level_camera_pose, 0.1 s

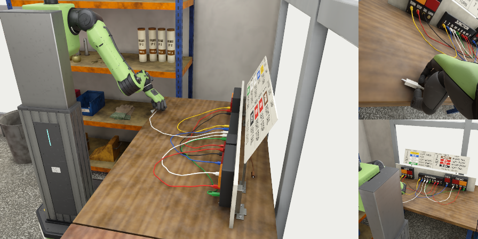R -117 702 1565, 5 100 7, 80 0 -61, 7, tips 18 32 106, 18 63 108, 7 44 74, -10 40 66. Base. Camera 697, 0 44 90, 100 0 0
R471676641505600507580500439007t500500500i500500500m500500500r500500500 B500500500

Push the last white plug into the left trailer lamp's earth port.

R471676641505600507579500439006t500502500i500498500r500500499
